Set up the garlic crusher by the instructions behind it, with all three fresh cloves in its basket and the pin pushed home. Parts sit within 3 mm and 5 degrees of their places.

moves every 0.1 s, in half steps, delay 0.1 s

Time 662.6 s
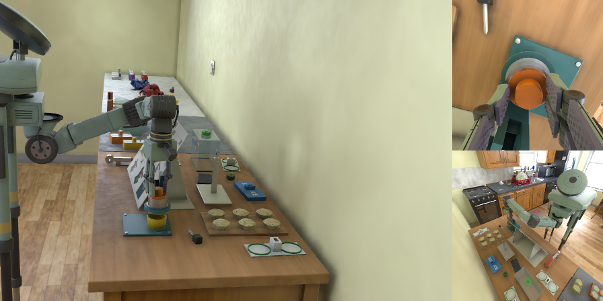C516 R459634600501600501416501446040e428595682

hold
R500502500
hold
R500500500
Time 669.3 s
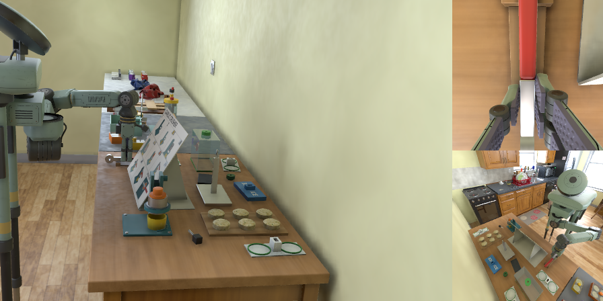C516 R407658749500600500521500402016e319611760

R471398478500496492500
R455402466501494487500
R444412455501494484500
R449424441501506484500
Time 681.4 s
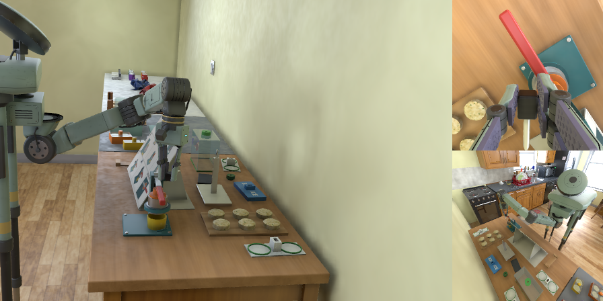C516 R464619592498600493408501540021e427592670

R401490511500572503500
R406504518501570501500
R410516528501568501500
R418532543500560503500
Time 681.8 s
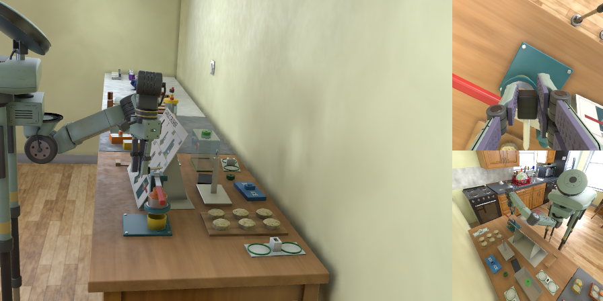C516 R443618596496600496440501580021e427592678

R429546554500552503500
R446552559500544503500
R465548555502534504500
R493532540503520503500e497512541
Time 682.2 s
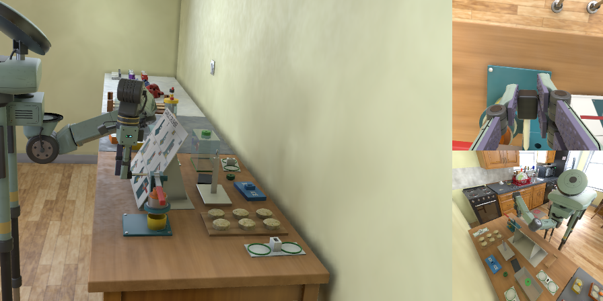C516 R431626605495600497469501595021e429599691

R511518524501510501500e488486530
R513504510e491484516
Re496494507
R500502500500500500500
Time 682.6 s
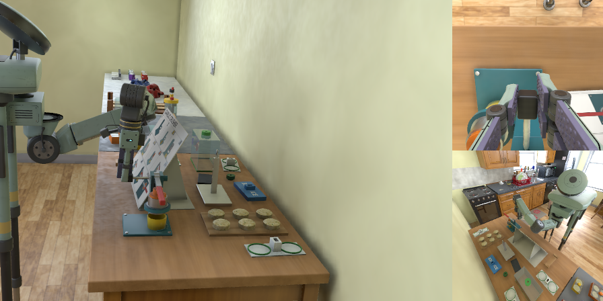C516 R431630611493600498478500598021e428599697

R500502500
hold
R504500501
R507500501500498500500
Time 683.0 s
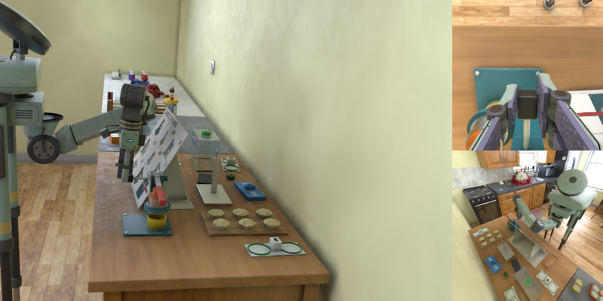C516 R431630611493600498479500598021e428599697

R511500503
R511500503
R511500503
R511500503
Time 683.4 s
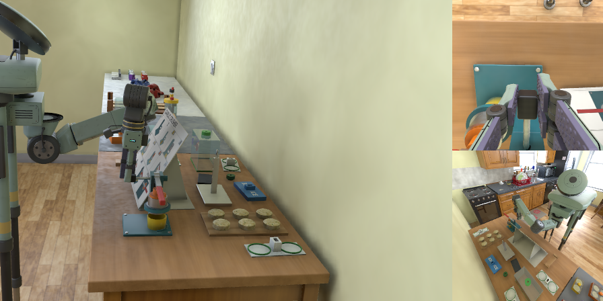C516 R433630612493600498478500597021e428599698

R511500503
R511500503
R511500503
R511500503
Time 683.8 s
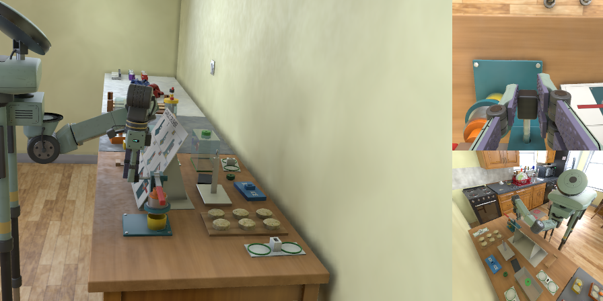C516 R436630612493600498478500597021e428599698

R511500503
R511500503
R511500503
R511500503
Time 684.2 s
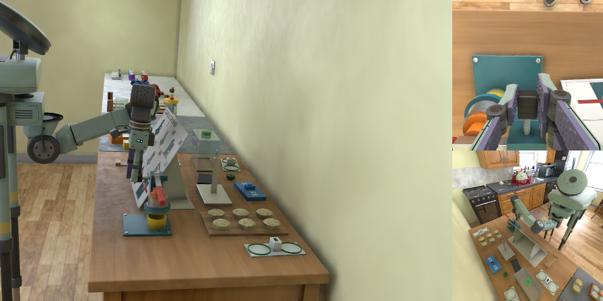C516 R438630613493600498478500597021e428600698

R511500503
R510502501
R511502503
R513500501
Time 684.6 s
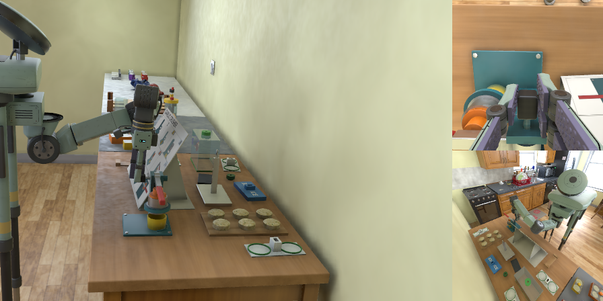C516 R440630613493600498478500597021e428600698

R513500501
R511500503
R511502503
R510502501
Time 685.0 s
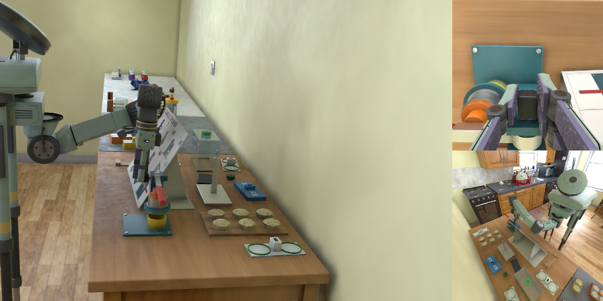C516 R443630614493600498478500597021e428600698

R507500501
R507500501
R507500501
R510500501
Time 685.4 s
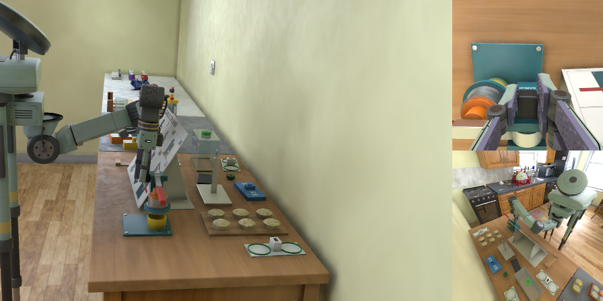C516 R444630614493600498477500597021e428600698

hold
R500500500500500500500
hold
hold
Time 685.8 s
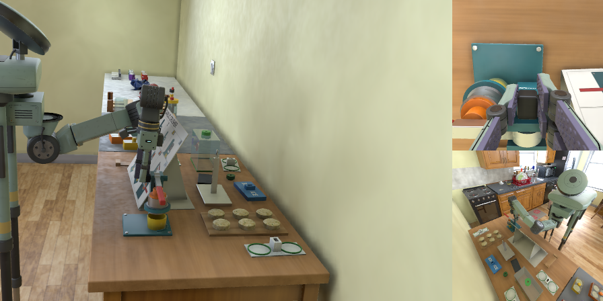C516 R444630614493600498477500597021e428601698

hold
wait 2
R500500503
R500500506
hold
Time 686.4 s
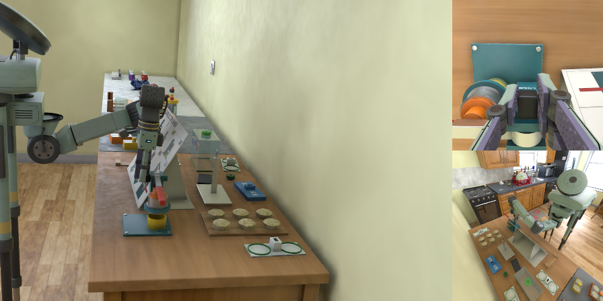C516 R444630614493600498478500597021e428601698

R502502504501500499513
hold
hold
hold
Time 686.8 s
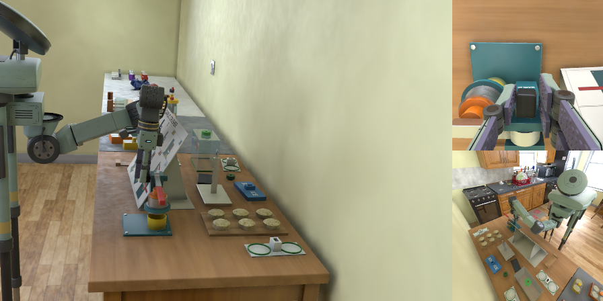C516 R444631615494600499478500597030e428601698

hold
hold
R476494494
R450486489
R432472485
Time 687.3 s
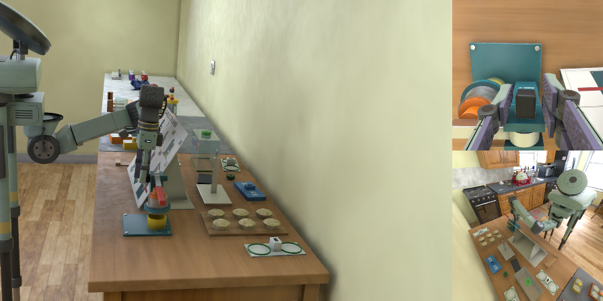C516 R443630615493600499478500597034e428600698

R429462485499500501536
R439464486
R456474491
R477486495501500501500
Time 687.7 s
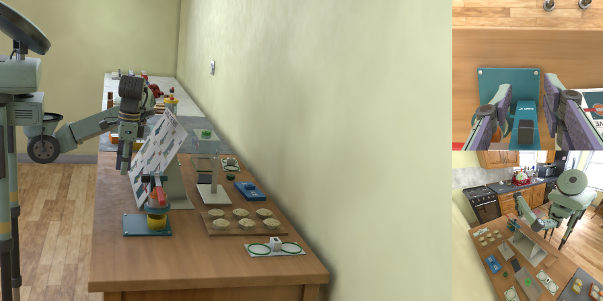C516 R429624611494600498478500597040e426595697

hold
hold
hold
hold
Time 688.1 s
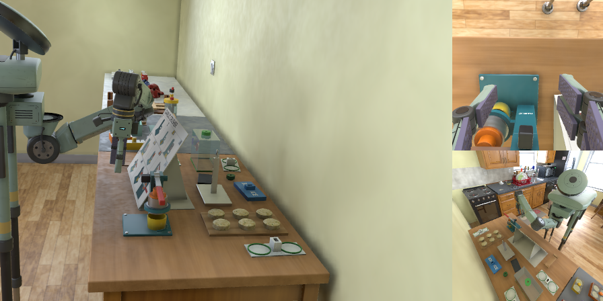C516 R426622611493600499478500597070e426594696

hold
hold
hold
hold
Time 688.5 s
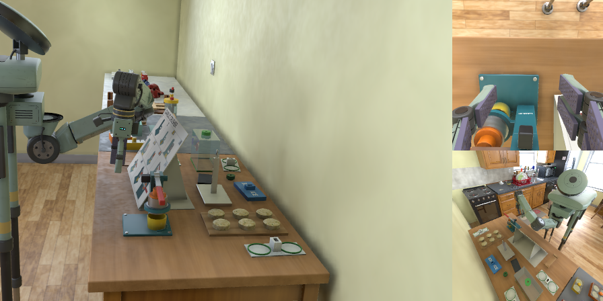C516 R426622611493600499478500597070e426594696

hold
hold
hold
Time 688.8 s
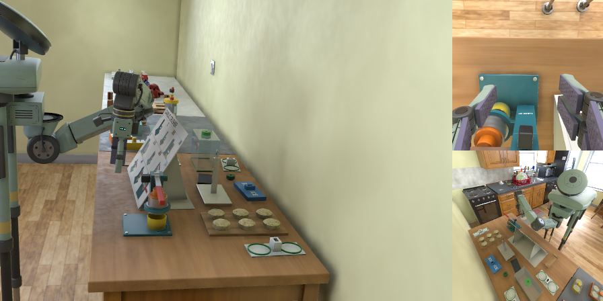C516 R426622611493600499478500597070e426594696

hold
hold
hold
hold
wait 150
done
